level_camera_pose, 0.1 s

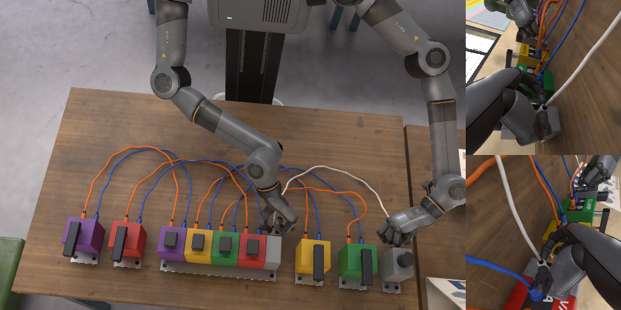R 139 1189 318, -29 72 -62, 95 17 -25, 2, tips 18 32 108, 25 56 109, 6 45 63, -14 43 56. L 468 1192 290, -11 80 -60, 97 20 9, 2, tips 17 -33 107, 25 -57 108, 6 -45 63, -14 -43 56. Base. Camera 1234, 2 90 43, 100 -2 0
R535797330471572438595517475002t500500500i500500500m500500500r500500500 L617798323489580440597520509002t500500500i500500500m500500500r500500500 B500500500

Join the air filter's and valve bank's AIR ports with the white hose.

R535797329472570434596516476000t501511495i499488492m500500501 L617798322488573433597522507000t502493498i499507495
